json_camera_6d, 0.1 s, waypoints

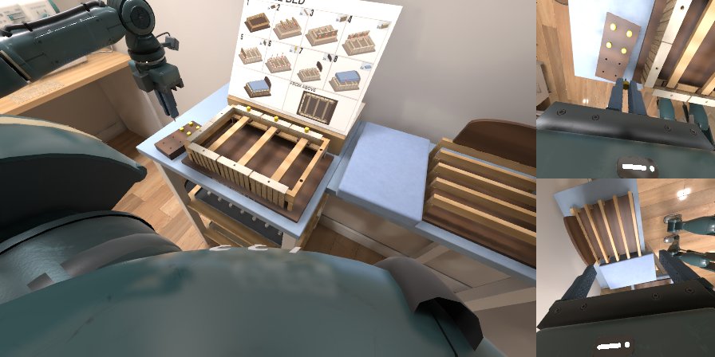R 490 -112 235, 1 62 78, -52 67 -53, 110. L -255 -177 556, -1 62 78, 85 42 -32, 10. Base. Head 31 52. Camera 464, 0 -62 -78
{"right": {"position": [0.490, -0.112, 0.235], "rotation": [0.856, 0.402, -0.326, -0.518, 0.671, -0.531], "gripper": 0.110}, "left": {"position": [-0.255, -0.177, 0.556], "rotation": [0.524, -0.665, 0.531, 0.852, 0.416, -0.319], "gripper": 0.010}, "base": [0.000, 0.000, 0.000], "head": [0.548, 0.900]}

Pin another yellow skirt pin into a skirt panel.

{"right": {"position": [0.490, -0.112, 0.235], "rotation": [0.857, 0.401, -0.324, -0.516, 0.679, -0.523], "gripper": 0.110}, "left": {"position": [-0.175, -0.130, 0.519], "rotation": [0.513, -0.669, 0.537, 0.858, 0.405, -0.315], "gripper": 0.000}, "base": [0.000, 0.000, -0.001], "head": [0.545, 0.896]}
